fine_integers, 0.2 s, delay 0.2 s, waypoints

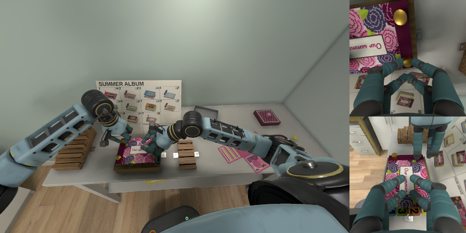R 398 -7 101, 25 73 -64, 95 -32 1, 8, tips 18 -12 131, 19 12 131, -19 11 131, -19 -12 131. L 481 84 89, 9 -4 -100, 42 91 0, 11, tips 19 13 130, 19 -14 130, -19 -6 130, -19 3 130. Base. Head -20 49. Camera 125 -27 566, 62 -23 -75, -34 -94 0
39819,-733,10076,-20060,-14372,-9522,768,1810,-1206,13137,1857,1182,13082,-1857,1107,13084,-1857,-1163,13076,48099,8370,8889,6592,29746,-344,1125,1889,1328,12951,1857,-1417,13045,-1857,-575,12999,-1857,338,12987,0,0,0,-3500,8496

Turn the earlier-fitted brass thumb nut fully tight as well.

39838,-652,9487,-20123,-14317,-9428,744,1811,-1266,13042,1857,1202,13084,-1857,1320,13192,-1857,-1208,13105,47742,7710,8834,13399,27459,-614,0,1857,-25,12403,1857,1033,11793,-1857,1612,11653,-1857,-1853,11644,-12,-63,5,-3498,8495
